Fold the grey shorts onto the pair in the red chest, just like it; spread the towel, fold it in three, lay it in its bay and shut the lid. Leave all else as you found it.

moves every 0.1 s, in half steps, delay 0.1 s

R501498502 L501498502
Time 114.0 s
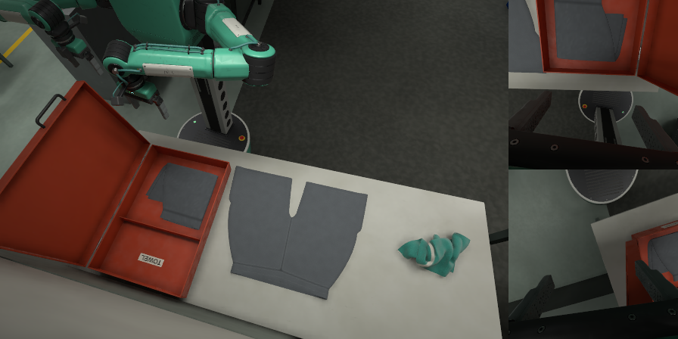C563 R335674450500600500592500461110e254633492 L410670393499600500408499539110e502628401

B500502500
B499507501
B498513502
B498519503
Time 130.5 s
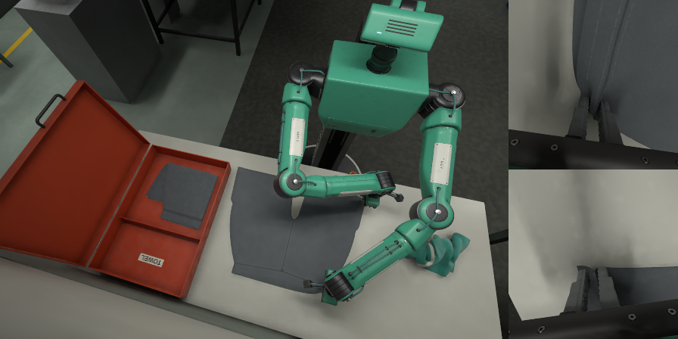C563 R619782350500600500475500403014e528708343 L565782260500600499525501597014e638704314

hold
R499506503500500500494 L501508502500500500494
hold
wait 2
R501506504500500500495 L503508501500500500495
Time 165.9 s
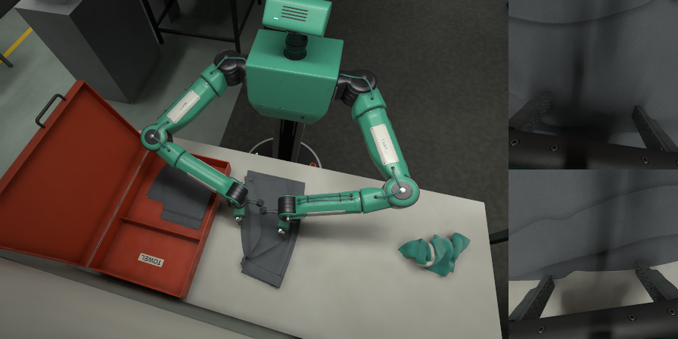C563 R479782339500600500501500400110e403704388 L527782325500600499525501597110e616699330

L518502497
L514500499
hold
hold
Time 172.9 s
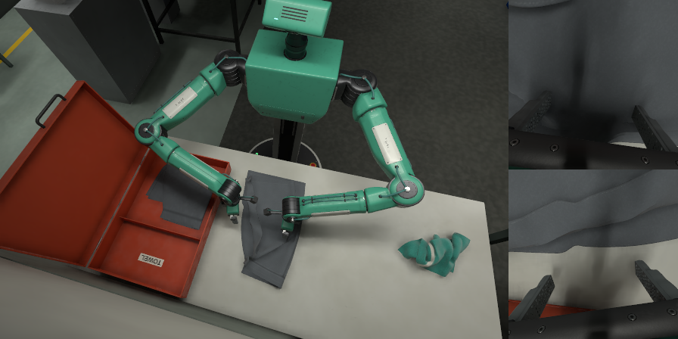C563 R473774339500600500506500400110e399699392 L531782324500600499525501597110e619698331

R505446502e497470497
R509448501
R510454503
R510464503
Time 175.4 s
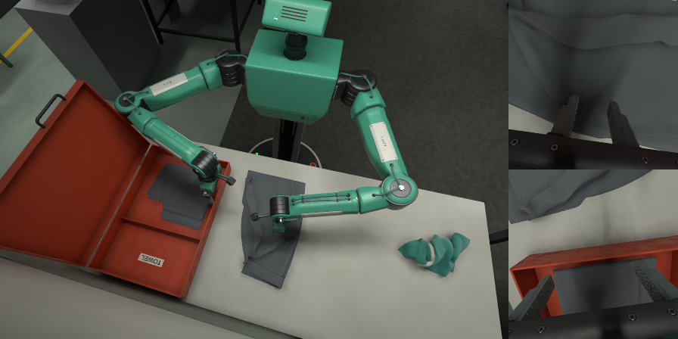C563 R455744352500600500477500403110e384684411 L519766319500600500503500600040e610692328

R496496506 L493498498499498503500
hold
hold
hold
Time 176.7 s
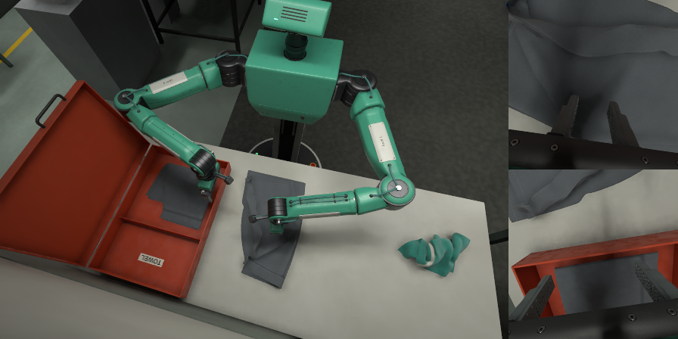C563 R454743353500600500475500403110e383683413 L516767318497600500501500600040e608693328

L489524489500500515500
L487526490500500517500
L486526492500500517500
L484524493500500517500
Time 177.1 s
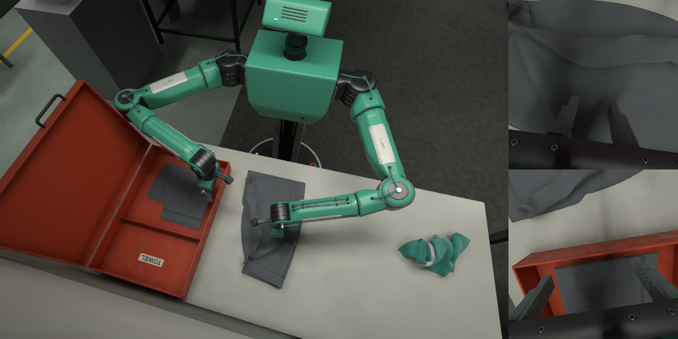C563 R454743353500600500475500403110e383683413 L514772316488599500501500600040e610697329

R501498502 L485524495500500515500
L489522498501500513500
L487520501
L488518503
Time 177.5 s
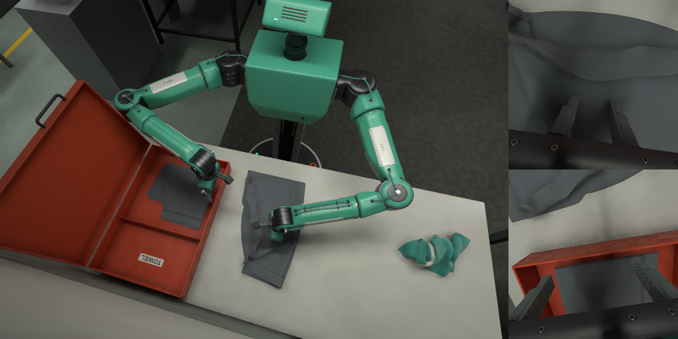C563 R454743353500600500475500403110e383683413 L510779314477597501501500600040e612703330

L486510501
L481502501
L479500502
L477498502
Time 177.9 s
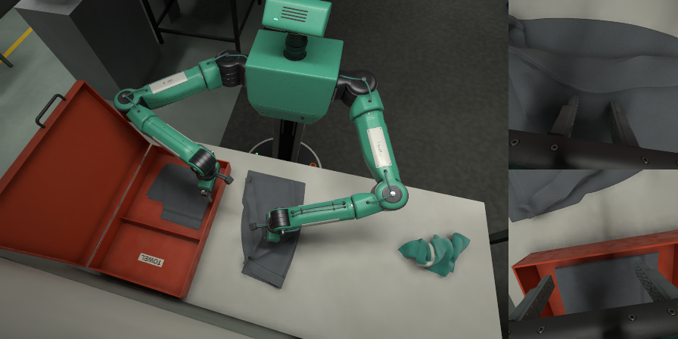C563 R454743353500600500475500403110e383683413 L506781314476597501501500600040e608705330

L477498502
L481496501e475496497
L484492502
L486486501
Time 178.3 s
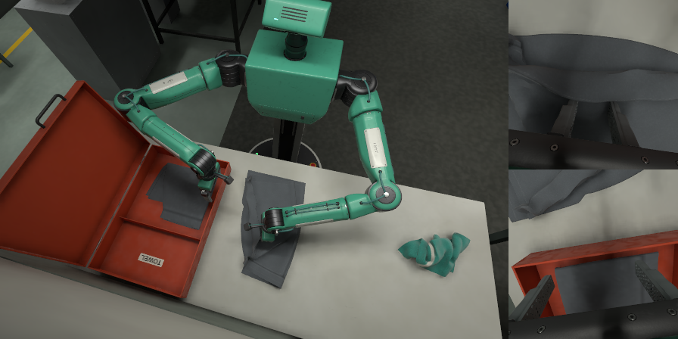C563 R454743353500600500475500403110e383683413 L501780314477597501501500600040e603704329

L488486503
L492484501
L496488500
L498490501
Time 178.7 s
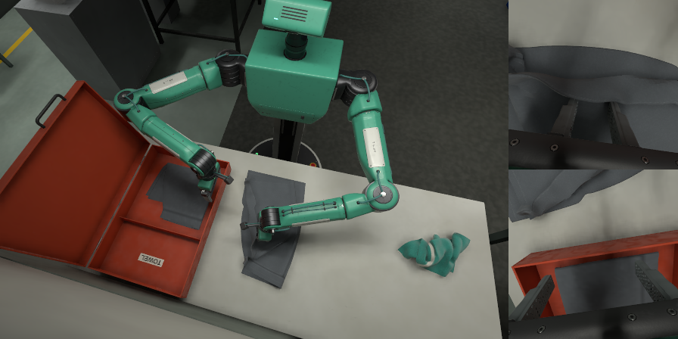C563 R454743353500600500475500403110e383683413 L499778314476597501501500600040e601703329

hold
hold
hold
hold
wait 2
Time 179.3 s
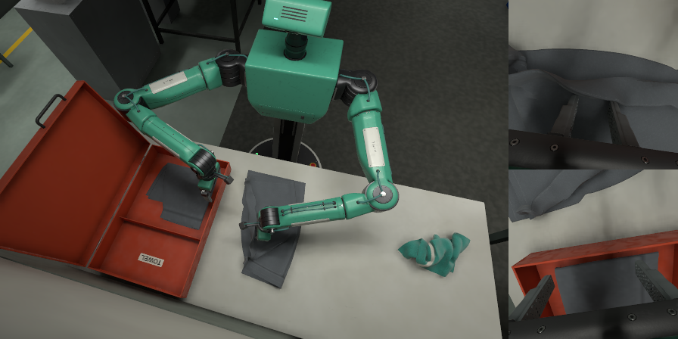C563 R454743353500600500475500403110e383683413 L498777314476597501501500600040e601703329

L503500501
hold
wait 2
L497498503
L491498506
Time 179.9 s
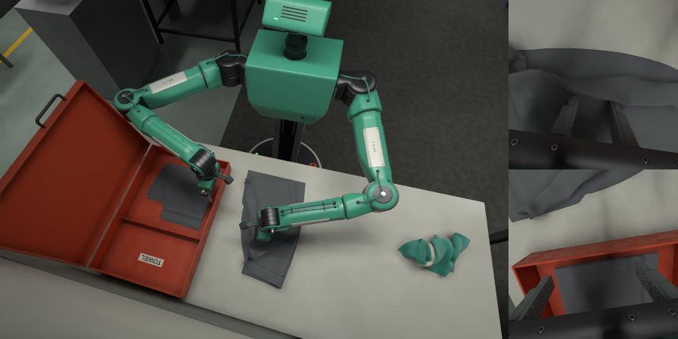C563 R454743353500600500475500403110e383683413 L498777314476597501501500600040e601703329

L484498508
L479498512
L476498516499500503500
L475500518
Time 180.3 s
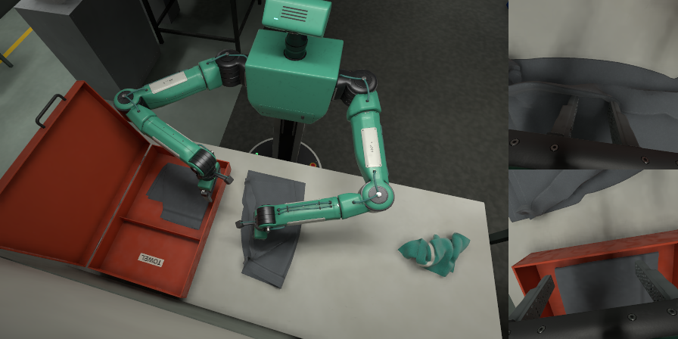C563 R454743353500600500475500403110e383683413 L494777316476597500501500600040e598704329

L476500522
L478500526
L481502529
L485502532e478500500
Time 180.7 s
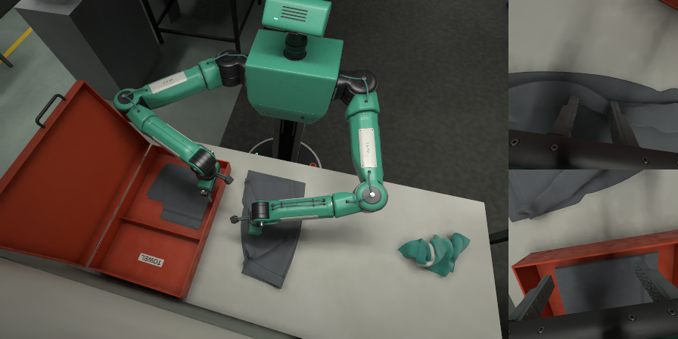C563 R454743353500600500475500403110e383683413 L489778321476597500501500600040e593705329

L487502533
L490500534
L492500535
L494500534
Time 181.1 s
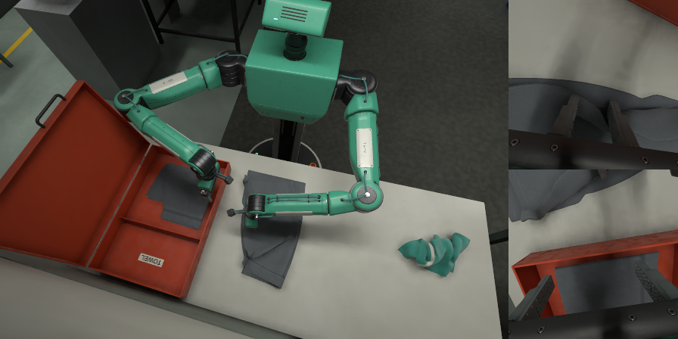C563 R454743353500600500475500403110e383683413 L485779328476597500501500600040e590705329

L497500531
L500498528
L502498521
L501498514
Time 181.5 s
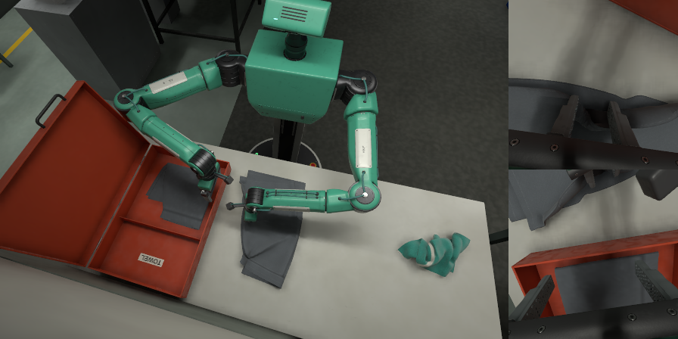C563 R454743353500600500475500403110e383683413 L484779334476597500501500600040e589706329

L501498508
hold
hold
L503496501
L501492502
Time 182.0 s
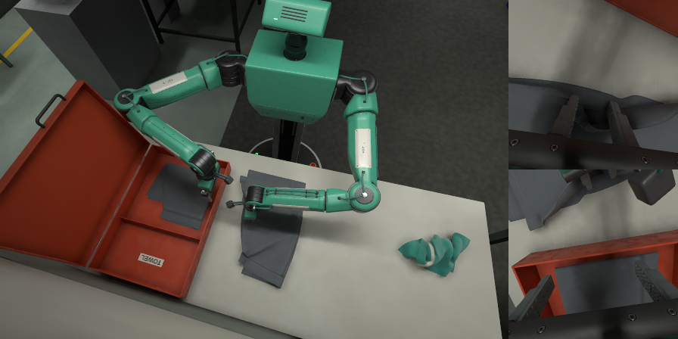C563 R454743353500600500475500403110e383683413 L484779335476597500501500600040e589706329

L501486504
L501482504
L501476502
L501470502500502500500
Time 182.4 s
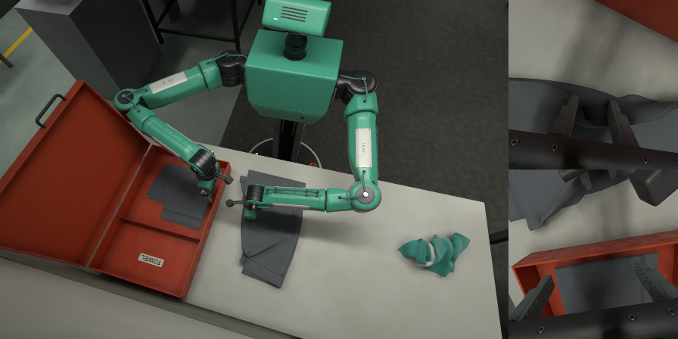C563 R454743353500600500475500403110e383683413 L484775335476597500501500600040e589704329

L503466503e500478496
L503464503
L503462503499500498500
L506458504500502496500
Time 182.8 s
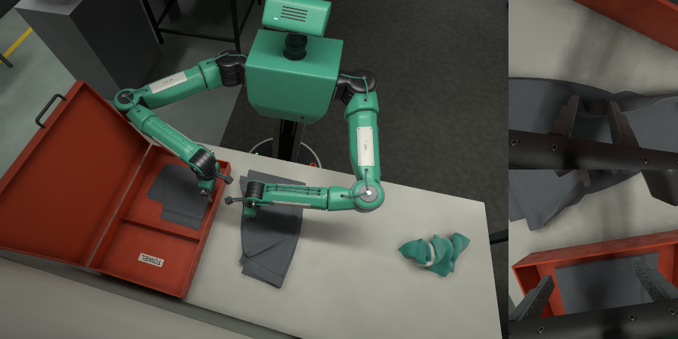C563 R454743353500600500475500403110e383683413 L484769336476597500502500600040e589701328

L517452500499506492500
L533446496499510486505
L548440492498512484500
L560436489499512486504
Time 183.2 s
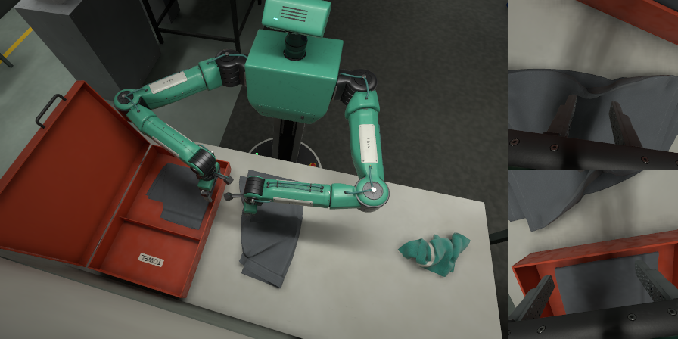C563 R454743353500600500475500403110e383683413 L490756335485599501508501600045e591691327

L570436486499510486500e535450497
L573440484498510484503e538448498
L573450484498510484500e541460501
L572460487499510486504e542470503
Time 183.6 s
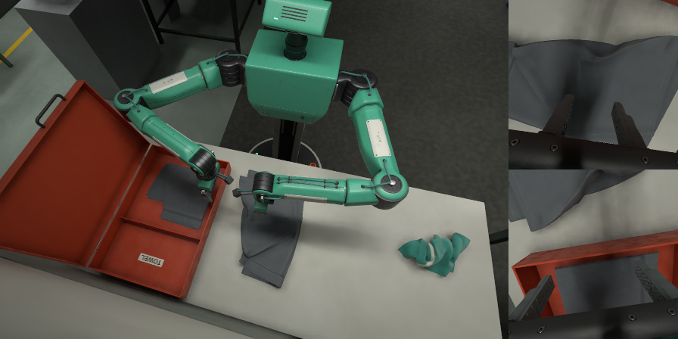C563 R454743353500600500475500403110e383683413 L504744332495600500515501599052e598683326

L570468488499508492500e552476506
L568474488501506497503
L568476488502504499500
L568476488500504500504
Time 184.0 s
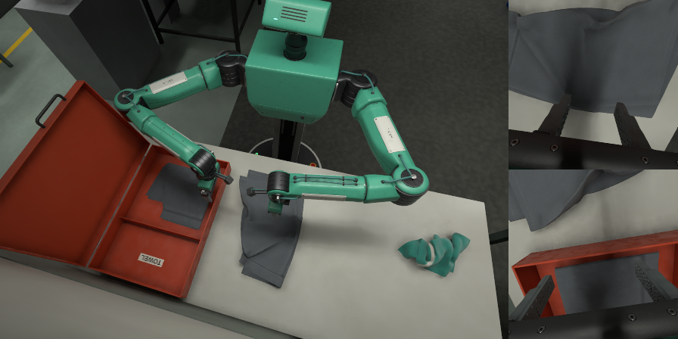C563 R454743353500600500475500403110e383683413 L520737329500600500521500598059e614677328

L571482489499504498500
L573486489499504498503
L565488490500504500500
L555492492500504500504e548494518
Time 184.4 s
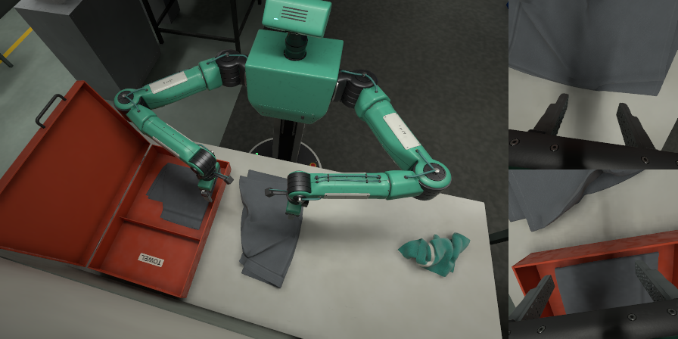C563 R454743353500600500475500403110e383683413 L535734326500600500524500597066e628676333

L540496493
L528498495
L516498498
hold
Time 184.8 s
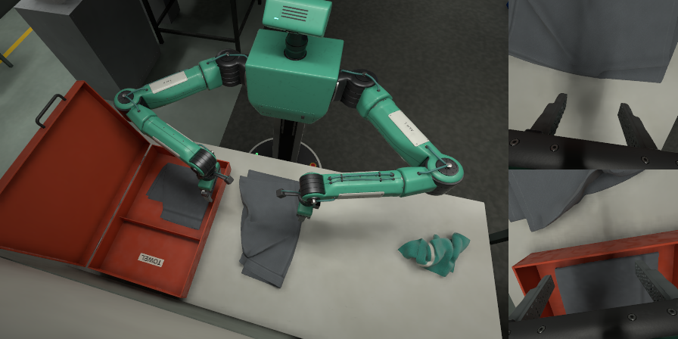C563 R454743353500600500475500403110e383683413 L542734325500600500525500597070e634675335

hold
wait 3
L499498503
hold
hold
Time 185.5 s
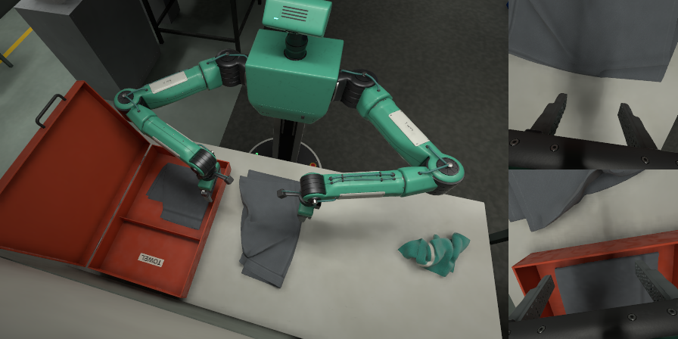C563 R454743353500600500475500403110e383683413 L542733325500600500525500597070e634675335

hold
R506502504500500500492 L494504496500500500495
R512506508500500500483 L486510491500500500491
R518510512500498500500 L475518486500498500500
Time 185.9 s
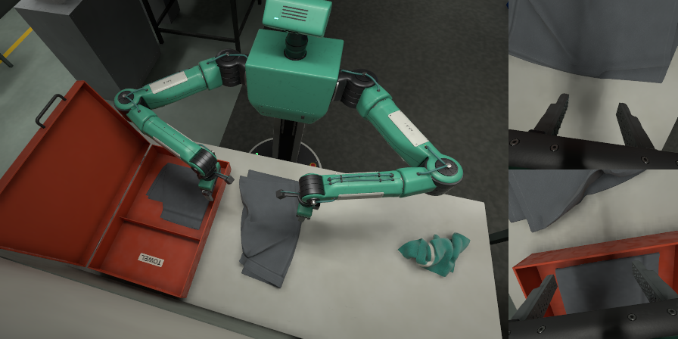C563 R455744354500600500475500403093e383683413 L541734324500600500525500597061e634676335

R521514515500496500491 L467522481500496500496
R526520518500496500500 L458528474500494500500
R532524522500494500492 L450532470500494500495
R533524524500494500500 L447534469498494501500
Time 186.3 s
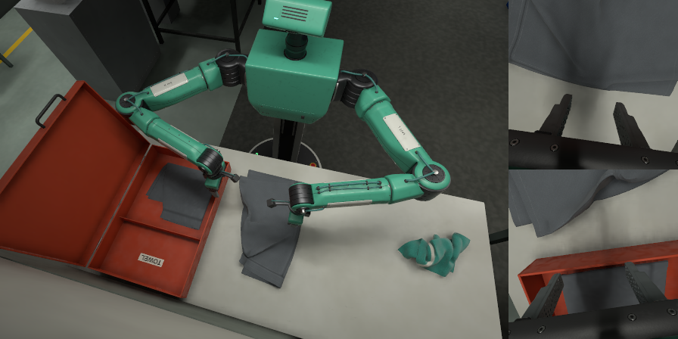C563 R460748357500600500478500402076e384685411 L533740319500600500522499598052e626678332

R533522524500494500492 L447536469498492501496
R535522523500494500500 L448534467500492500500e441514487
R535524523500496500491 L448534467501494502495
R535524523500494500500 L446534467499494503500
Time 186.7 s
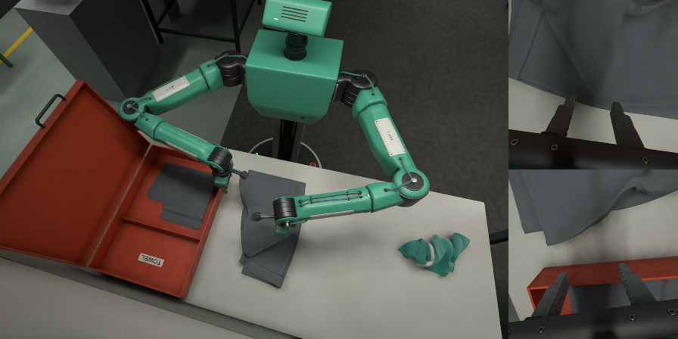C563 R467753361500600500483500402059e386688407 L521748311501600501516499599043e613682328

R534524521500494500491 L449536468498494501495
R534522521500496500500 L448534467498494501500
R535522523500496500492 L446534467498492501496
R535524523500494500500e518512476 L447534469498492501500
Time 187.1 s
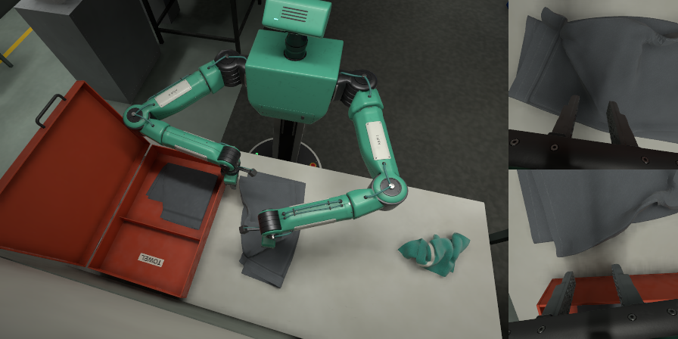C563 R475760366500600500487500401042e390693401 L507757302500600501511499599034e596689327

R532524522500494500491 L450536470498494501495
R529518519500496500500 L457530472498496501500
R524516518500496500492 L465524477498496501496
R520512514 L474516482498496501500
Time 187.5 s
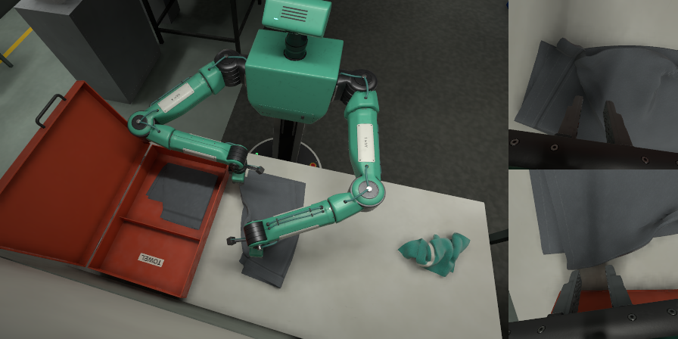C563 R481765370499600500491500400025e394696397 L497764296500600500507500600025e584693327

R514508509500498500500 L483510489
L492504497
hold
R503498501 L501498502
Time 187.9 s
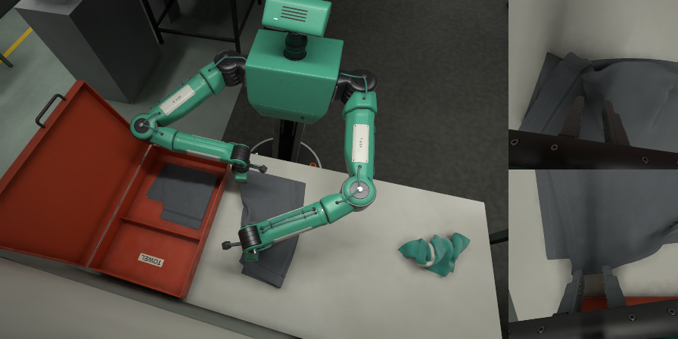C563 R483766372499600500491500400025e395697396 L495766294500600500506500600025e580694328

hold
R503500501500500500496 L501498502500498500497
R503502503 L500502496498498501500
R503506503500500500497 L498504490496500501496
R506512504 L494508485494500502500
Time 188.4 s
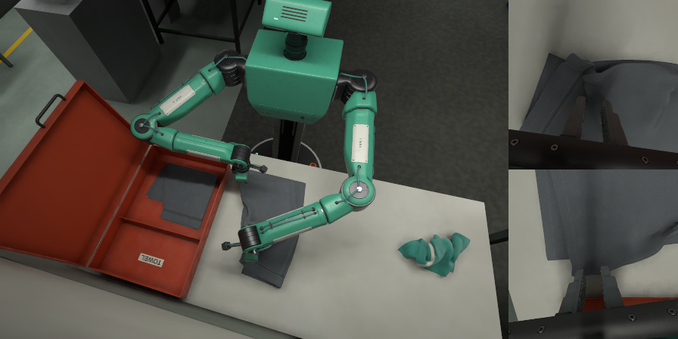C563 R483767372500600500491500400018e395698396 L494767293500600499505501600019e579695328

R508518505500500500497 L492512480493500503496
R509522507 L491518476491500504500e484506504
R508524505 L492520473489500504500
R508526505497498499500 L491522476487500505500
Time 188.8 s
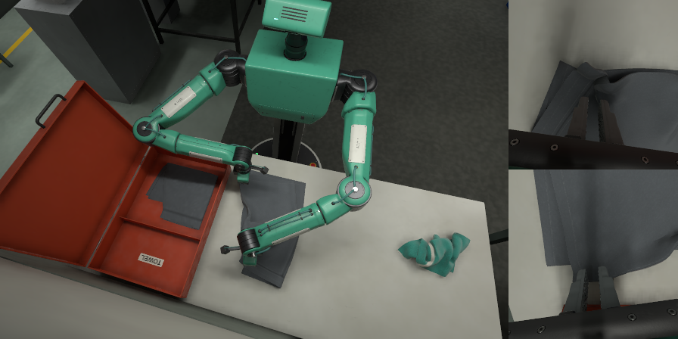C563 R484771372500600501491500400015e396700395 L492770288498600493505507600015e577696329

R508528505 L491526478486498503500
R507528506 L493528483488498503500
R504528505500500500497 L495528487493500503500
R503524503500500500497 L498526490
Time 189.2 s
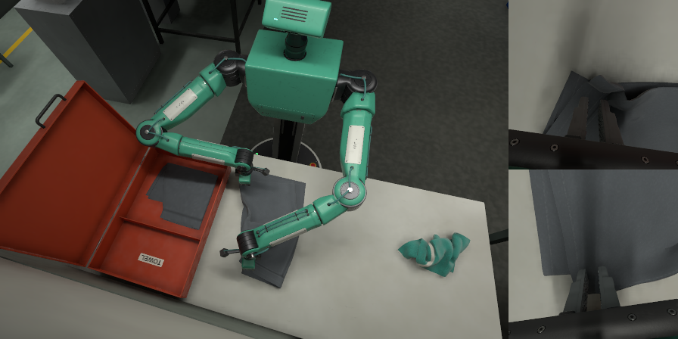C563 R486779373500600500492500400013e397705395 L490777283496599484504516599015e575700330

R504520500 L498522494
R503514503 L499516498
R503510503 L500512500498500501497
L502508499498500501496
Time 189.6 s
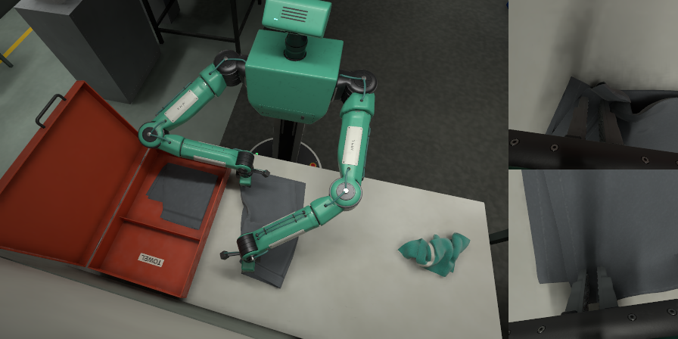C563 R486782373500600500492500400012e398707395 L490781282495599484504516599015e573702330

hold
R500502500
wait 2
L503506501500500500503
hold
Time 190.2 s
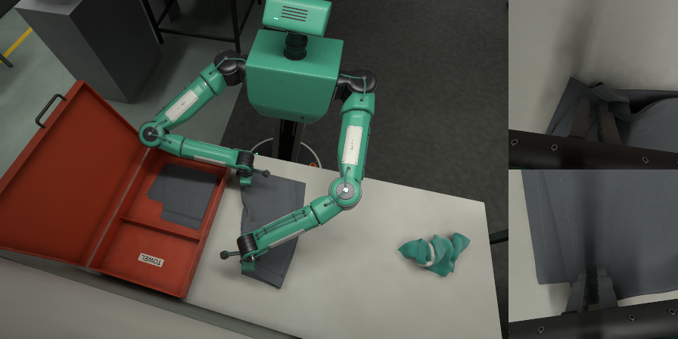C563 R486782374500600499492499400012e398708395 L489781282495599483504517599011e573702331

hold
hold
R503502501 L504506499
R504502505
R507502508 L503506497500500500497
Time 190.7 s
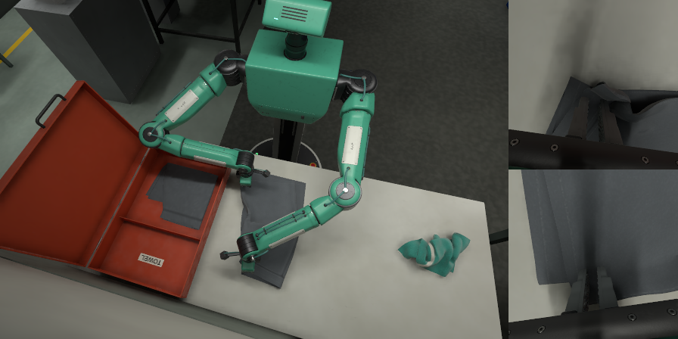C563 R486782374500600499492499400012e398708395 L489781281495599484504516599014e573702331

R508502510 L504506494
R511502511e507496491 L504506494
R514502514e509500490 L504506494
R515502516 L505506492
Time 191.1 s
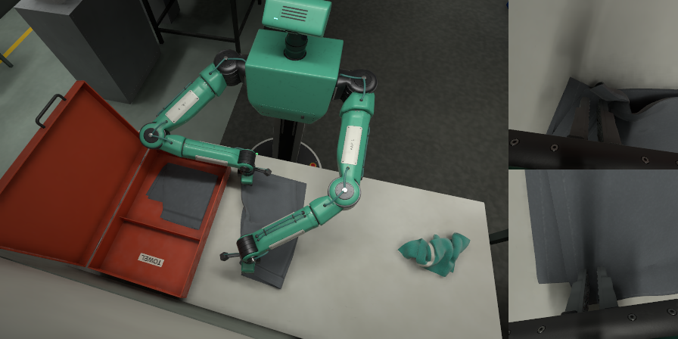C563 R488782375500600499492499400012e399708394 L489781280495599484504516599011e572703331

R515500516 L505506490
R514502514 L505506490498498501503
R514502514 L505506492
R515500516 L505508492
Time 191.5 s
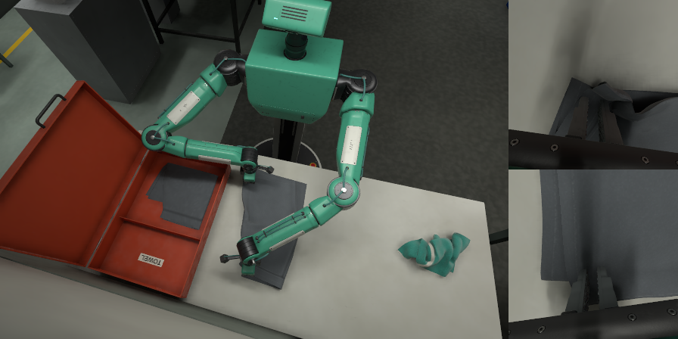C563 R491782378500600499492499400012e401709392 L490781279495599484503516599015e572703331

R515502516 L506508489499500498497
R512502515 L505508490
R511502511 L505508492
R508502510 L506506493498500501500
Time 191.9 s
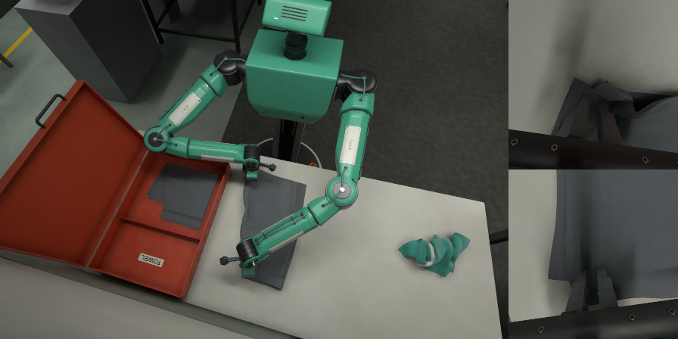C563 R493782381500600499492499400012e403710391 L490781277496599484504516599012e570703331

R507502508
hold
hold
hold
R501494504 L506502498
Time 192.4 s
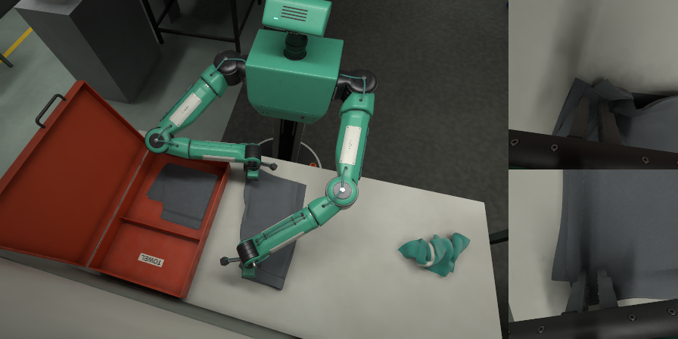C563 R494782381500600499492499400012e403711391 L490781277495599484504516599012e570703331

R501486504 L506494498
R503478501 L504484499
R502470499 L503474503e500482496
R500462500 L506464509
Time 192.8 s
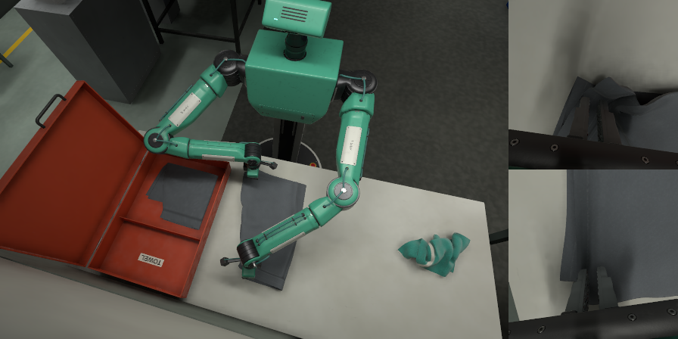C563 R494779381500600500492500400012e403710390 L490779276495599484504516599012e571702331

R500458500 L505456513
R502458499 L505454513
R501458497500502500506 L508454514502502499506
R498458490500504500500 L520452522506504498500
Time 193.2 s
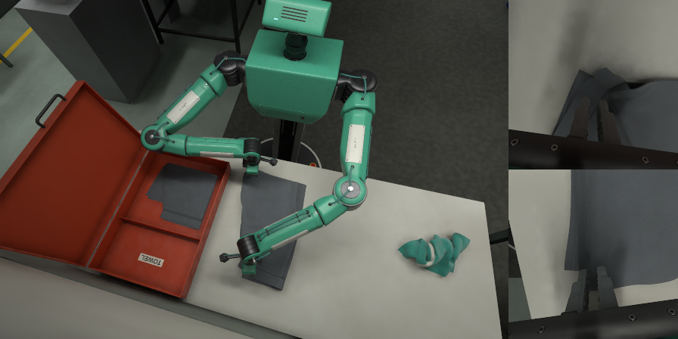C563 R494770381500600499492500400012e402705389 L491770278495599484504516599012e575697329

R498460484501504502510 L531446529507506497509
R499458475501506502500 L545444538509508496500e548468490
R498458467500506500506 L561442545509508496506e567462491
R495462459500506500500e497468497 L572442551509508496500e578466491
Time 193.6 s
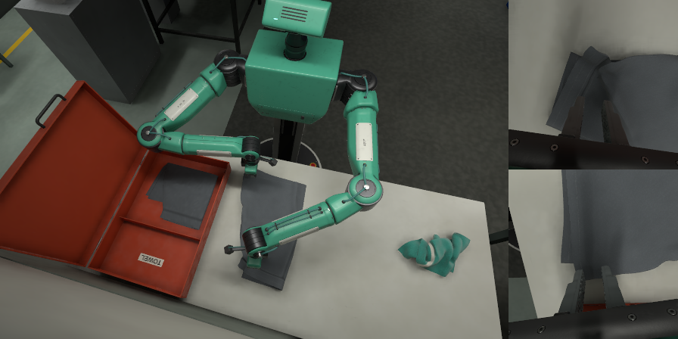C563 R493759375500600500488500401029e402698388 L500757287497599490510510599030e588688327

R493464455500506500506 L576444556512508497505e578472497
R494466453500506500500 L576448556512508497500
R495472455500506500506 L574456557511508496506
R496476457498506501500 L566464554509508496500
